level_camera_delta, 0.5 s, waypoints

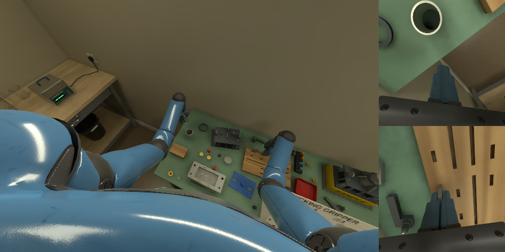R 499 842 314, 0 100 -1, -39 -1 -92, 6. L -59 783 530, 0 100 1, -97 0 -26, 0. Base. Camera 902, 0 85 53, 100 0 0

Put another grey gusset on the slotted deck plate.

R500480500501499500494 L500500500 B500501500
